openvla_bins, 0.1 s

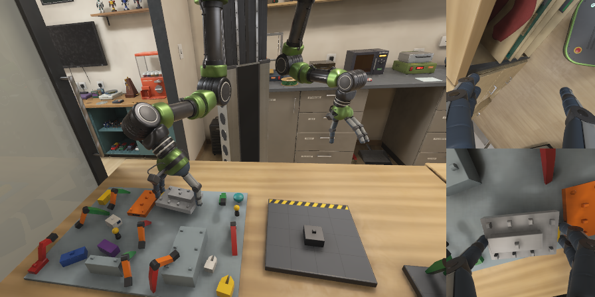R -124 138 627, 6 87 49, -93 -13 35, 112, tips 0 -60 146, 12 69 146, -12 69 147. L 507 -36 899, 26 96 11, -37 0 93, 126, tips 0 75 145, 12 -74 147, -12 -74 147. Base. Camera 1312, -8 -87 -48

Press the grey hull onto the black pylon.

130 119 122 113 117 128 196 128 128 128 128 128 128 128 128 128 128 128 128 128 128 128 255 128 128 128 128 128 128 128 128 128 128 128 128
